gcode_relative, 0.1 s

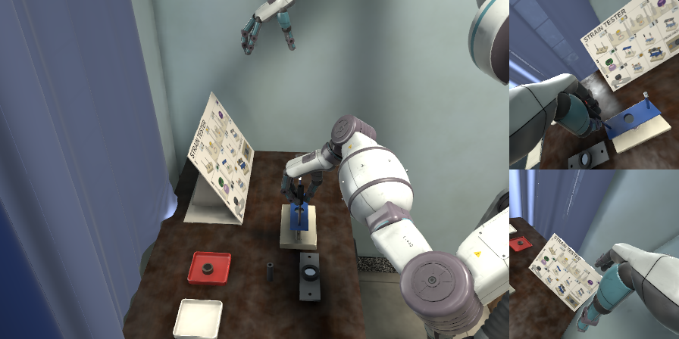R 529 -626 469, 0 0 -100, 100 0 0, 119, tips 21 -14 152, 30 130 154, 6 130 155. L 521 -211 188, 1 -1 -100, -97 25 -2, 7, tips 22 -43 153, 33 -71 155, 9 -68 154. Base. Camera 786 710 976, -12 -80 -59, -99 16 -2

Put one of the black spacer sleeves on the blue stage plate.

T2 G91 G1 X0.0 Y0.1 Z-2.4 A0.0 B0.0 C0.0 S0.0
